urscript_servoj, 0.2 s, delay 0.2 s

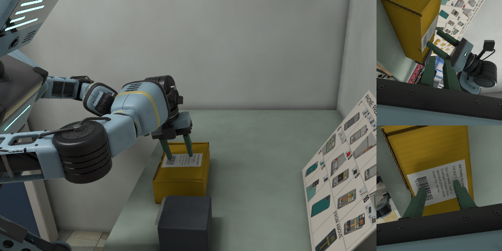R joints 123 8 -85 76 80 -87 -12, 595 18 98, 19 8 -98, 97 -19 17, 54. L joints 76 64 -59 135 18 -21 148, 494 118 139, 65 -74 -16, 21 -3 98, 16. Torso joints 320. Base. Camera 595 -864 577, 3 91 -41, 100 -6 -6
servoj([2.1448, 0.1439, -1.4842, 1.3274, 1.4042, -1.5116, -0.2008]) # right
rq_move(130) # right
servoj([1.3230, 1.1174, -1.0324, 2.3619, 0.3222, -0.3679, 2.5817]) # left
rq_move(217) # left
set_torso([0.320])
set_base([0.000, 0.000, 0.0000])

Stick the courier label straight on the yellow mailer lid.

servoj([2.1775, 0.1808, -1.4541, 1.3776, 1.4299, -1.5547, -0.1908]) # right
servoj([1.3226, 1.1169, -1.0318, 2.3640, 0.3211, -0.3703, 2.5821]) # left
rq_move(138) # left
set_base([0.000, 0.000, -0.0002])
